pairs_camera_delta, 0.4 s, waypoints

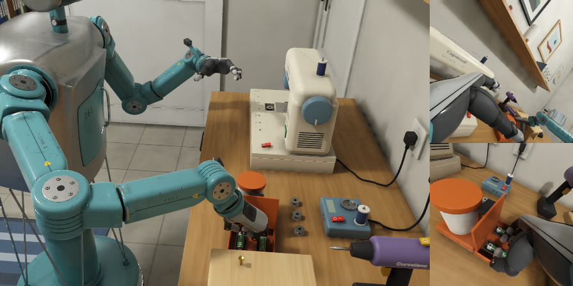R 64 215 955, -19 62 76, 96 29 1, 9, tips 18 29 106, 18 62 108, 7 44 67. L 5 -200 1209, -15 55 -82, -97 7 22, 96, tips 15 12 123, 21 -106 124, 4 -106 125. Camera 728, 3 -84 -53

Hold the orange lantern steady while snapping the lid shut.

R: position x=+0 y=-7 z=-4 rotation rx=+0.0 ry=-0.1 rz=+0.1 grip=-2 thumb thumb_x=+0 thumb_y=+1 thumb_z=+0 index index_x=+0 index_y=+0 index_z=-1 middle middle_x=+0 middle_y=+0 middle_z=+7 | L: position x=+0 y=+0 z=+0
